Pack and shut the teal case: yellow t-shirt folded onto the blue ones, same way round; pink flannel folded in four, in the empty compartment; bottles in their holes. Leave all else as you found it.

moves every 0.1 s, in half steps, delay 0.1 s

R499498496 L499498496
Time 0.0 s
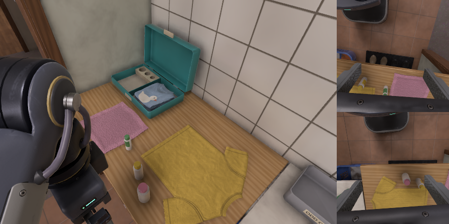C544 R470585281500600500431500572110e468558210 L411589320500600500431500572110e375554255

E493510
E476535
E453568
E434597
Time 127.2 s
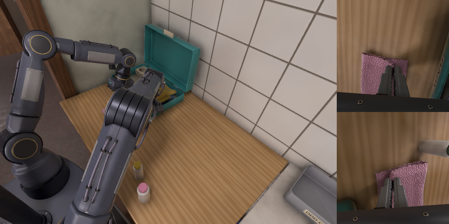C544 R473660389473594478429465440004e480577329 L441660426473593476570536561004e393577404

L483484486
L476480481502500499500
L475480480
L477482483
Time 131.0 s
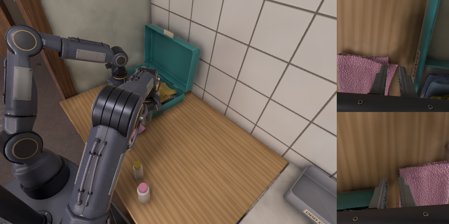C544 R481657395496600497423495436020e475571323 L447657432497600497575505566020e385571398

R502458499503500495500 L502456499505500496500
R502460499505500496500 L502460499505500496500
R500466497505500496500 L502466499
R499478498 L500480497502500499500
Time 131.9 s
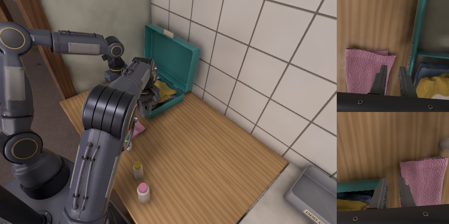C544 R481648395500600500423500436020e473568320 L448648432500600500575500566020e382568395

R505490493 L500496494500494500540
R509482487502502499500 L501494489500486500540
R514476483 L501494483500482500540
R516472478502502499500 L501492480500478500540
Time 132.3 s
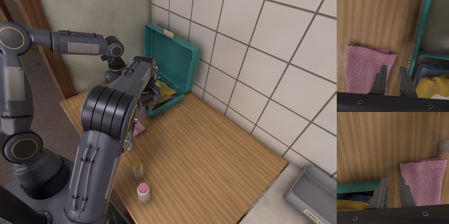C544 R483645393501600501423501437020e473566317 L448647430500600500569500572027e382567394

R519472473502504499500 L501492480500476500540
R521470469503504497500 L501494480500474500534
R524468463503504497500 L502494477500470500500
R527468461503504497500 L502494475500468500500
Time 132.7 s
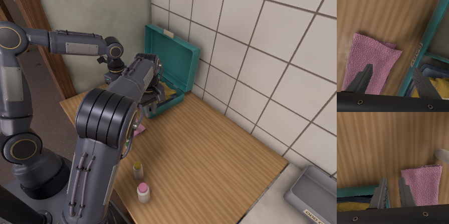C544 R488638387502600503421504439020e474563309 L448646426500600500553500585075e382566391

R529468457503504497500 L502494475500468500500
R531468450503504497500 L502496475501468502500
R535468446503504497500 L502496475501466502500
R537470442500506497500 L502498475500464500500
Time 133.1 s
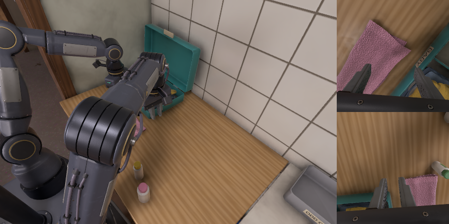C544 R494631377504600505419507441020e475559298 L449645420500600500530500595075e381564389

R539470438500506497500 L502498475500462500500
R540472436503504497500 L503498476500464500500
R543476431506506498500 L503500473500464500500
R541478428507508496500 L502502475500464500500
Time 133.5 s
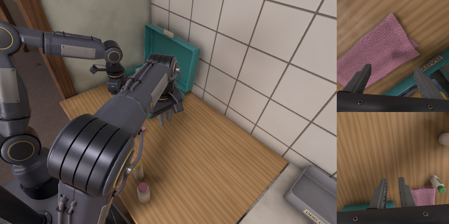C544 R504626363507600507417510445020e476557284 L450645415500600500502500600075e381563386

R541478422507508496500 L503504476502466499500
R543478418507508496500 L502508477500466500500
R548480411507508496500 L503512476500466500500
R545482411506508498500 L502514477500466500500
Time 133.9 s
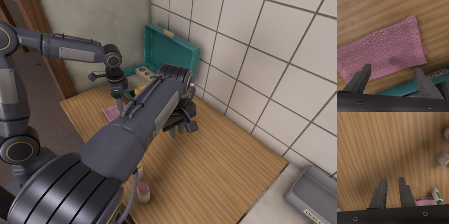C544 R514621345510599513414515451020e474557267 L451647410500600500476500597075e382562384

R542484411506506498500 L501514480500468500500
R544486407506506498500 L501516480500470500500
R539488411506506498500 L503516482500472500500
R537488415506506498500 L501516483500474500500
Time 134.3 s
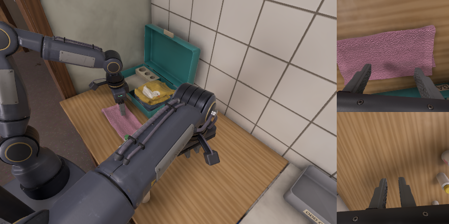C544 R523618325512598518412519456020e469559252 L451651406500600500454500589075e383561383

R537490420505506496500 L500514484500476500500
R535492425503506497500 L501512486500478500500
R529494435503504497500e487510469 L501512489500482500500
R524496445503504497500 L501512492500484500500
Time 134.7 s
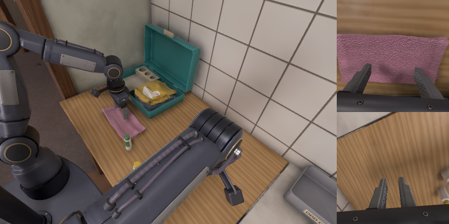C544 R532617307515597521411522461020e465561244 L452655403499600500438500579075e385561383

R512496468
L499500498
R497498500
hold
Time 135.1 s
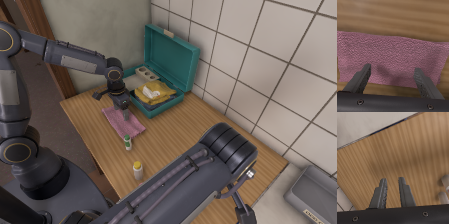C544 R533617305515597521411523462020e464562242 L452655403499600500437500577075e385561383

hold
hold
L497500500
R496498501
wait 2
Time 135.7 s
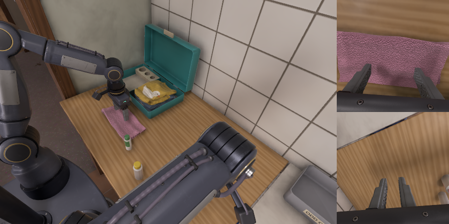C544 R532616305516597521410523462020e464562242 L452655403499600500437500577075e385561383

L497498500
hold
L497504500
L499510498
L499518498
L497524500
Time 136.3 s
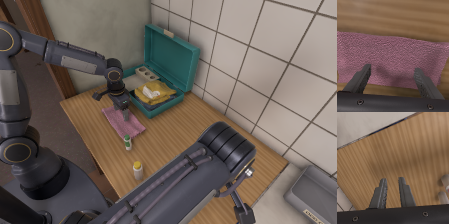C544 R532616305515597521410523462020e464562242 L452657403500600500437500577075e386562384

L497526500
L497526500
L499524498
L499520498
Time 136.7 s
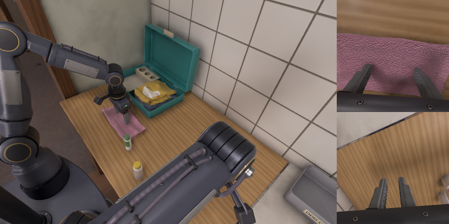C544 R532616305515597521410523462020e464562242 L452663403499600500437500577075e389563385

L497512500
L497506500
hold
hold
L497504500500500500497
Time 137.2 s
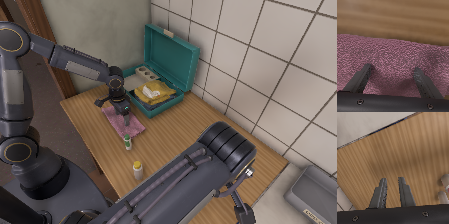C544 R532616305515597521410523462020e464562242 L452664403500600500437500577075e389563385

hold
hold
L499504498500500500508
L499504498500500500497
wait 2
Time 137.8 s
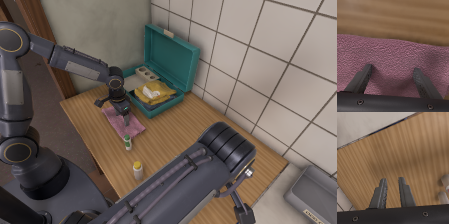C544 R532616305515597521410523462020e464562242 L452664403500600500437500577073e389563385

L497504500500500500497
hold
L497504500500500500497
hold
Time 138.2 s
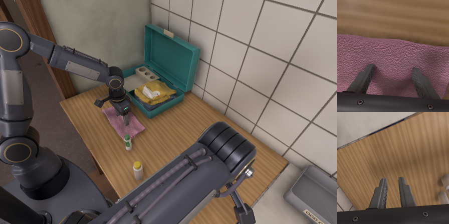C544 R532616305515597521410523462020e464562242 L452664403500600500437500577065e389563385

L497504500500500500497
hold
L497504500500500500497
hold
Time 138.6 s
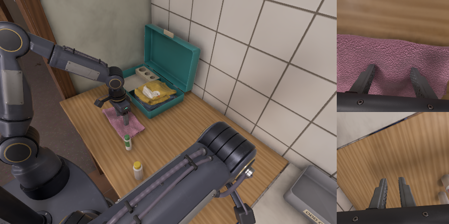C544 R532616305515597521410523462020e464562242 L452664403500600500437500577059e389563385

L497504500500500500497
hold
L497504500500500500497
hold
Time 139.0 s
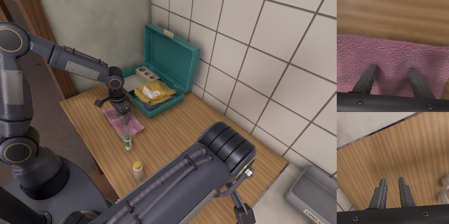C544 R532616305515597521410523462020e464562242 L452664403500600500437500577054e389563385

L497504500500500500497
hold
L497504500500500500497
hold
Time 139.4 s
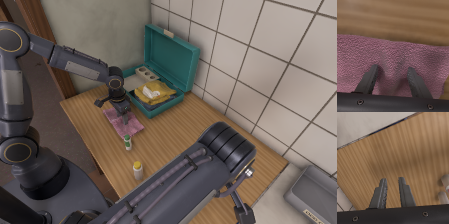C544 R532616305515597521410523462020e464562242 L452664403500600500437500577049e389563385

L497504500500500500497
hold
L499504498500500500497
hold
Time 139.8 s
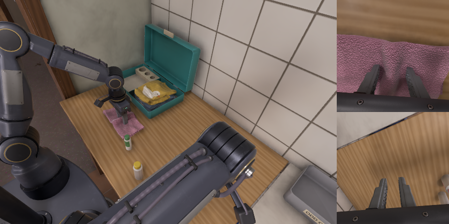C544 R532616305515597521410523462020e464562242 L452664403500600500437500577044e389563385

L497504500500500500497
hold
L497504500500500500497
hold
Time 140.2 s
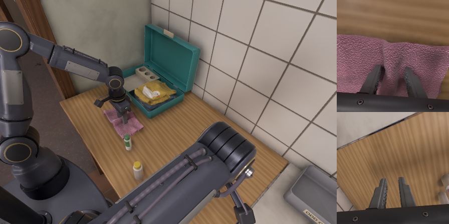C544 R532616305515597521410523462020e464562242 L452664403500600500437500577038e389563385

L497504500500500500497
hold
L497504500500500500497
hold
